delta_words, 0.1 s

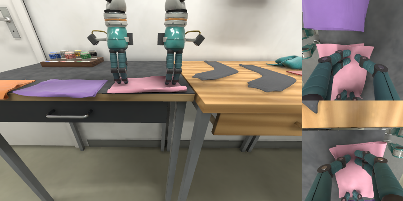R 62 126 382, -2 100 1, 3 1 -100, 8, tips 0 -13 146, 12 12 146, -12 12 146. L -94 126 390, 0 100 2, 0 -2 100, 8, tips 0 13 145, 12 -12 146, -12 -12 146. Base. Head 0 29. Camera 944, 0 48 88, 100 0 0

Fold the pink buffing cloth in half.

R down 3 open 1t500500500i500500500m500500500 L down 3 tipaway 0 open 1t500501500i500499500m500500500 E500500
